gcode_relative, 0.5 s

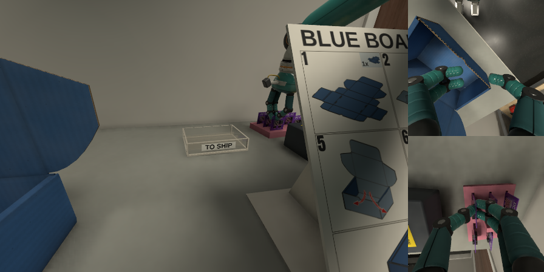R 305 -660 924, 11 -8 -99, 84 -53 13, 0, tips 0 -8 145, 12 6 146, -12 6 147. L 411 138 997, 0 0 -100, -2 100 0, 40, tips 0 29 130, 12 -28 130, -12 -28 130. Base. Head -51 22. Camera 166 -73 1068, 58 -73 -37, -78 -62 0

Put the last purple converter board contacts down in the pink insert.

T1 G91 G1 X-0.3 Y0.0 Z-9.3 A0.0 B0.0 C0.0 S0.2
T1 M100 (thumb) 0.0 -14.2 6.2
T1 M100 (index) 0.0 11.0 4.4
T1 M100 (middle) 0.0 14.6 6.3
T2 G91 G1 X0.0 Y0.0 Z0.0 A0.0 B0.0 C0.0 S39.8
